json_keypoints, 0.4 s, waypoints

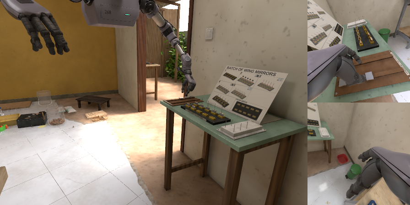R 454 -447 374, -8 16 -98, 93 37 -1, 96, tips 15 -12 123, 26 105 124, 5 106 125, -16 106 122, -40 102 103. L 201 473 50, -10 -35 -93, -99 10 7, 22, tips 15 -21 124, 23 -72 126, 5 -44 74, -11 -40 66, -27 -38 59. Base. Camera 1041 -566 384, -72 62 -30, 65 76 1
{"right": {"points": [463.9, -467.0, 492.3, 400.6, -469.0, 375.0, 508.3, -425.8, 373.6], "thumb": [15.0, -12.1, 123.1], "index": [25.9, 105.4, 124.4], "middle": [5.0, 106.3, 125.3], "ring": [-16.1, 106.2, 121.7], "little": [-39.7, 102.0, 103.2]}, "left": {"points": [212.5, 515.6, 162.1, 179.8, 475.5, 51.8, 221.7, 471.1, 49.0], "thumb": [14.6, -20.5, 124.1], "index": [22.7, -71.8, 125.6], "middle": [5.0, -43.7, 74.0], "ring": [-11.3, -40.1, 65.8], "little": [-27.1, -37.6, 59.3]}, "base": [0.0, 0.0, 0.000]}

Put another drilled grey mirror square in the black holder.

{"right": {"points": [462.8, -467.0, 491.9, 399.8, -469.1, 374.5, 507.7, -426.6, 373.1], "thumb": [15.0, -12.0, 123.1]}, "left": {"points": [207.2, 542.9, 134.7, 169.3, 484.3, 34.7, 211.2, 479.3, 30.8], "thumb": [14.7, -20.4, 124.1], "index": [22.4, -71.9, 125.6], "middle": [5.0, -43.8, 73.8], "ring": [-11.4, -40.1, 65.9], "little": [-27.2, -38.0, 59.0]}, "base": [0.2, 0.3, 0.000]}
